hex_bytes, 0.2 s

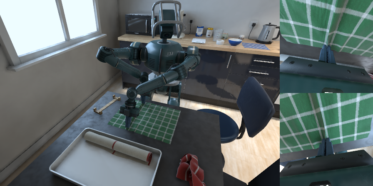R 28 688 954, 0 100 0, -93 0 37, 2. L -74 684 701, -14 94 -32, 92 0 -39, 2. Base. Camera 705, 0 54 84, 100 0 0

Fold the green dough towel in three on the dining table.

8037BE72E8267F9807FFF7B58437427FD843800FEF800800800
